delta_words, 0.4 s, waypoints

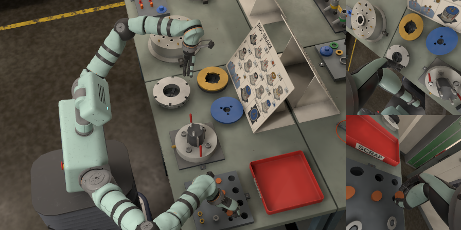R 101 1601 713, 0 100 0, 93 0 -36, 18, tips 13 24 104, 18 55 105, 3 55 105. L -33 1396 1233, -10 69 -72, 19 -69 -69, 81, tips 13 11 103, 18 -89 104, 3 -90 105. Base. Camera 2545, -6 80 59, 100 7 0

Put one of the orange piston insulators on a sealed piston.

R left 37 up 40 away 74 ccw 1 close 15t501508498i499495499m500497499 L away 1 tipaway 0t500501500i500500500m500500500 B501501499
